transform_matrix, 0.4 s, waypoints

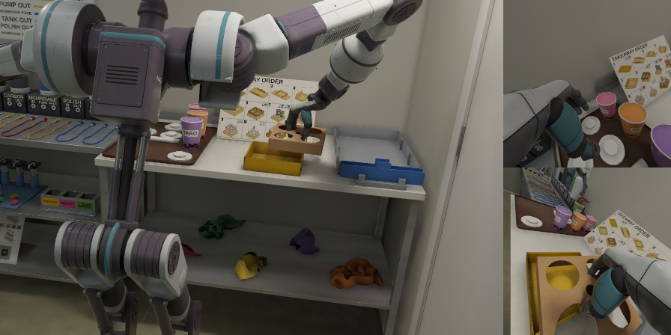R 650 -389 925, 1 6 -100, 73 68 4, 33, tips 22 33 153, 30 91 154, 6 81 155. L 844 208 1019, 4 -32 -95, -97 23 -12, 75, tips 21 -10 153, 30 -106 155, 6 -106 154. Base. Camera -1121 -403 1452, 93 10 -35, 13 -99 6
right matrix: -0.682 0.731 0.010 0.650 0.730 0.681 0.055 -0.389 0.034 0.045 -0.998 0.925; gripper: 0.033; thumb: 0.022 0.033 0.153; index: 0.030 0.091 0.154; middle: 0.006 0.081 0.155
left matrix: -0.251 -0.967 0.039 0.844 -0.920 0.226 -0.320 0.208 0.301 -0.116 -0.947 1.019; gripper: 0.075; thumb: 0.021 -0.010 0.153; index: 0.030 -0.106 0.155; middle: 0.006 -0.106 0.154
base: 0.000 0.000 0.000

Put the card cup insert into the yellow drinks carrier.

right matrix: -0.682 0.731 0.010 0.650 0.730 0.681 0.057 -0.389 0.035 0.046 -0.998 0.925; gripper: 0.018; thumb: 0.022 0.039 0.151; index: 0.030 0.087 0.153; middle: 0.006 0.080 0.153
left matrix: -0.341 -0.940 0.005 0.907 -0.940 0.341 -0.033 0.258 0.029 -0.016 -0.999 1.009; gripper: 0.086; thumb: 0.021 -0.004 0.153; index: 0.030 -0.113 0.155; middle: 0.006 -0.113 0.154
